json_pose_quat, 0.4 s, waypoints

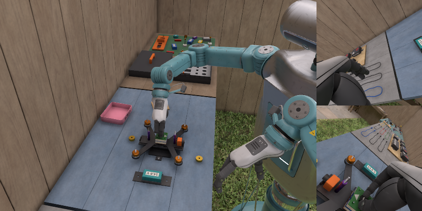R 518 -201 87, -3 3 -100, 45 89 1, 1, tips 15 34 125, 16 57 126, 7 44 69. L 425 187 227, 0 0 -100, -100 0 0, 96, tips 15 12 123, 21 -106 124, 4 -106 125. Base. Camera 737 564 744, -22 -80 -55, -97 25 1
{"right": {"position": [0.518, -0.201, 0.087], "rotation": [0.016, -0.231, -0.973, -0.010], "gripper": 0.001, "thumb": [0.015, 0.034, 0.125], "index": [0.016, 0.057, 0.126], "middle": [0.007, 0.044, 0.069]}, "left": {"position": [0.425, 0.187, 0.227], "rotation": [0.000, -0.707, 0.707, 0.000], "gripper": 0.096, "thumb": [0.015, 0.012, 0.123], "index": [0.021, -0.106, 0.124], "middle": [0.004, -0.106, 0.125]}, "base": [0.000, 0.000, 0.000]}

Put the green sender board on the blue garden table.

{"right": {"position": [0.518, -0.201, 0.099], "gripper": 0.000, "thumb": [0.016, 0.043, 0.122], "index": [0.017, 0.051, 0.124], "middle": [0.007, 0.044, 0.065]}}
